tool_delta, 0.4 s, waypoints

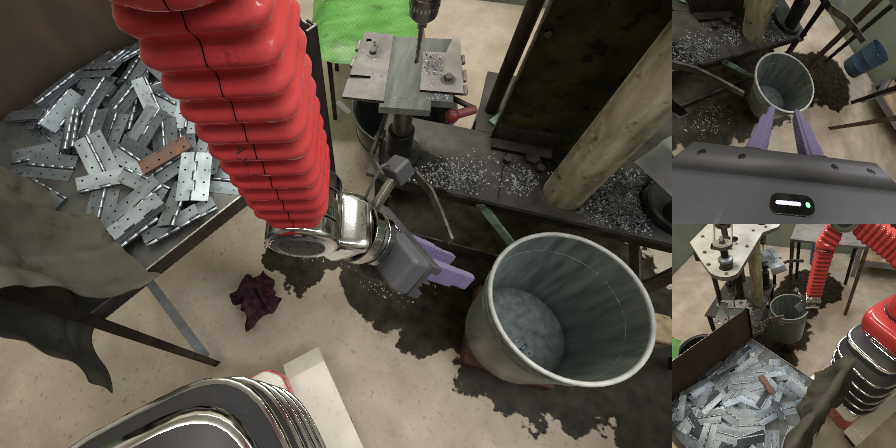R 134 526 190, 70 72 2, 40 -36 -85, 34. Camera 1147, -6 89 46, 100 7 0

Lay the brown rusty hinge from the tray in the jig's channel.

R467446360508511504503
